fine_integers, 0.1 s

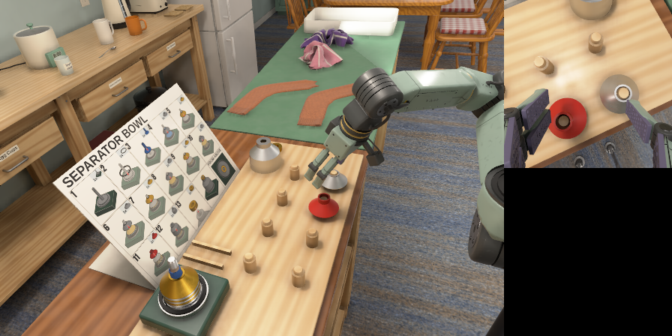R 572 -140 110, 38 -16 -91, -40 -92 0, 90. Base. Camera 418 532 648, 37 -70 -61, -91 -40 -9
57239,-13959,11005,29313,-6108,6337,9029,0,0,0

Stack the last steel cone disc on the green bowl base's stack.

56323,-18178,8305,28828,-7173,6265,9030,-1,1,0
